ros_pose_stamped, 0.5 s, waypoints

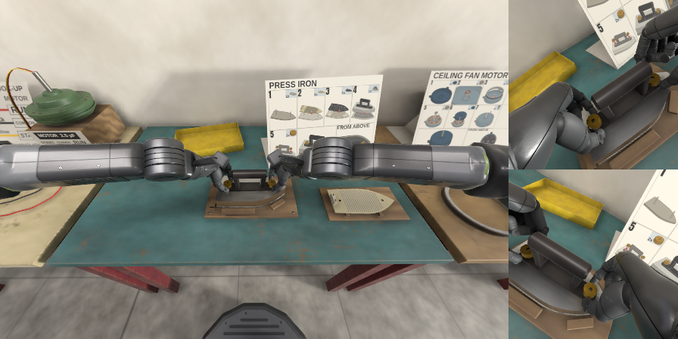R 488 -57 71, -6 29 -96, 99 17 -1, 13, tips 15 29 124, 15 69 125, 7 45 63, -10 43 56, -22 42 51. L 484 79 70, -6 -28 -96, -98 18 1, 14, tips 15 -28 123, 16 -69 125, 7 -45 63, -10 -43 56, -22 -42 51. Base. Head 0 37. Camera 165 0 479, 68 0 -73, 0 -100 0
right_pose: {position: {x: 0.4879, y: -0.0571, z: 0.0710}, orientation: {x: -0.638, y: -0.756, z: -0.091, w: 0.117}}
right_gripper: {position: 0.0128}
right_thumb: {thumb_x: 0.0154, thumb_y: 0.0290, thumb_z: 0.1241}
right_index: {index_x: 0.0152, index_y: 0.0689, index_z: 0.1251}
right_middle: {middle_x: 0.0066, middle_y: 0.0446, middle_z: 0.0627}
right_ring: {ring_x: -0.0104, ring_y: 0.0426, ring_z: 0.0560}
right_little: {little_x: -0.0220, little_y: 0.0423, little_z: 0.0511}
left_pose: {position: {x: 0.4842, y: 0.0794, z: 0.0705}, orientation: {x: 0.633, y: -0.761, z: 0.087, w: 0.115}}
left_gripper: {position: 0.0140}
left_thumb: {thumb_x: 0.0154, thumb_y: -0.0278, thumb_z: 0.1234}
left_index: {index_x: 0.0158, index_y: -0.0687, index_z: 0.1252}
left_middle: {middle_x: 0.0066, middle_y: -0.0449, middle_z: 0.0629}
left_ring: {ring_x: -0.0098, ring_y: -0.0429, ring_z: 0.0562}
left_little: {little_x: -0.0217, little_y: -0.0416, little_z: 0.0512}
base: {forward: 0.0000, left: 0.0000, turn_left: 0.000}
head: {pan: 0.000, tilt: 0.649}

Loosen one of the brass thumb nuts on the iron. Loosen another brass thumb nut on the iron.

right_pose: {position: {x: 0.4882, y: -0.0552, z: 0.0719}, orientation: {x: -0.914, y: -0.379, z: -0.136, w: 0.058}}
right_gripper: {position: 0.0113}
right_thumb: {thumb_x: 0.0153, thumb_y: 0.0279, thumb_z: 0.1242}
right_index: {index_x: 0.0153, index_y: 0.0646, index_z: 0.1251}
right_middle: {middle_x: 0.0066, middle_y: 0.0436, middle_z: 0.0747}
right_ring: {ring_x: -0.0104, ring_y: 0.0406, ring_z: 0.0660}
right_little: {little_x: -0.0210, little_y: 0.0393, little_z: 0.0591}
left_pose: {position: {x: 0.4872, y: 0.0804, z: 0.0723}, orientation: {x: 0.377, y: -0.915, z: 0.056, w: 0.136}}
left_gripper: {position: 0.0117}
left_thumb: {thumb_x: 0.0154, thumb_y: -0.0298, thumb_z: 0.1244}
left_index: {index_x: 0.0151, index_y: -0.0680, index_z: 0.1251}
left_middle: {middle_x: 0.0066, middle_y: -0.0439, middle_z: 0.0739}
left_ring: {ring_x: -0.0098, ring_y: -0.0399, ring_z: 0.0662}
left_little: {little_x: -0.0207, little_y: -0.0386, little_z: 0.0592}
base: {forward: 0.0001, left: 0.0000, turn_left: 0.000}
